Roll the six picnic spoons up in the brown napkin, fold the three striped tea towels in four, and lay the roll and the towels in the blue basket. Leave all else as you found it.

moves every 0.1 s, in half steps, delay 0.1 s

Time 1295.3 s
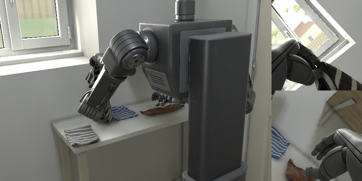C517 R526627623468577554461437567024t513521605i518557606m503557605r489558602l477560592e615602547 L452575619457564564536577448000t513463603i517451605m503452606r489458602l477456592e460591510

R507504490503494503500 L529550487492494494500
R507506487504494502500 L534546487492496494500
R507506487504494502500 L537542484492496494500
R507508487504494502500 L540540484492496494500
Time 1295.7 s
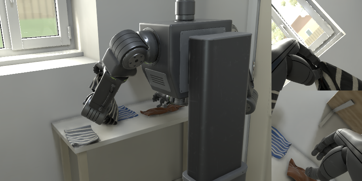C517 R527628621465576555459435564024t513521605i518557606m503557605r489558602l477560592e617602545 L457584617457568559541573445000t513463603i517451605m503452606r489458602l477456592e463593509

R506508489503494503500 L542540483493494496500
R506508489503494503500 L543540484493496496500
R506508489504494502500 L541540486492496494500
R506506489506494503500 L541540486492496494500
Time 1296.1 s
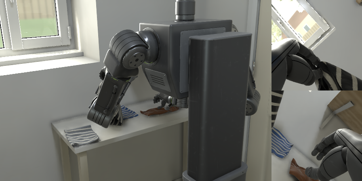C517 R528630619462575555458433561024t513521605i518557606m503557605r489558602l477560592e618602542 L464591615457572555544569443000t513463603i517451605m503452606r489458602l477456592e469597508

R506506489 L541538486492494494500
R507508487503494503500 L542538483493496496500
R507508487504494504500 L542536483495496494500
R506510486506494503500 L540536484495496494500
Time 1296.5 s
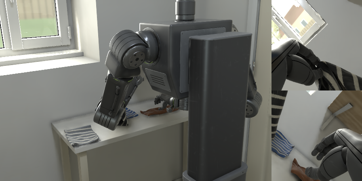C517 R529631618459573555457431558024t513521605i518557606m503557605r489558602l477560592e618603538 L471598612458576550548565441000t513463603i517451605m503452606r489458602l477456592e474599507

R505510485506494503500 L540536484493496493500
R503510483506492503500 L540534484492496494500
R505510482504492504500 L539534483492498494500
R506510483504492504500 L540532481493498493500
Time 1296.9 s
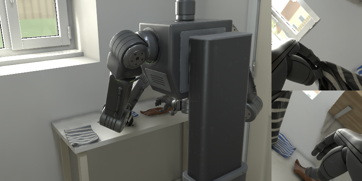C517 R530633616455570555456428554024t513521605i518557606m503557605r489558602l477560592e614604530 L478605610460579546552561440000t513463603i517451605m503452606r489458602l477456592e480601506

R508512482504492504500 L540532481493498493500
R506512483506494503500e435510440 L537530484495496494500
R503508486504496502500e452506458 L526520489
L513510493
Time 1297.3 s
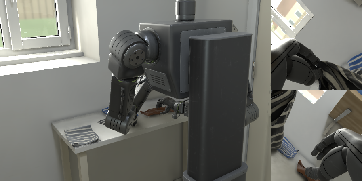C517 R531635613451567555455426550024t513521605i518557606m503557605r489558602l477560592e605607519 L485611607462582542555557439000t513463603i517451605m503452606r489458602l477456592e485603505

L504502496499500499500
hold
hold
hold
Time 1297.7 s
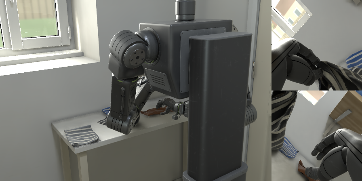C517 R531635613450567555455426550024t513521605i518557606m503557605r489558602l477560592e602607517 L486612607463583541556556438000t513463603i517451605m503452606r489458602l477456592e486603505

hold
hold
L499496499
hold
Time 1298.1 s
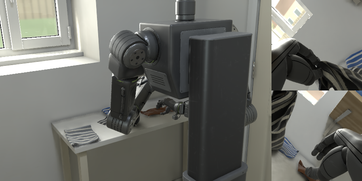C517 R531635613450567555455426550024t513521605i518557606m503557605r489558602l477560592e602607517 L486611607463583541556556438000t513463603i517451605m503452606r489458602l477456592e486603505

hold
hold
hold
hold
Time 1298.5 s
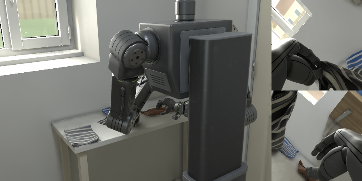C517 R531635613450567555455426550024t513521605i518557606m503557605r489558602l477560592e602607517 L486611607463583541556556438000t513463603i517451605m503452606r489458602l477456592e486603505

hold
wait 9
Re511498509
Re526496519
Re536494526
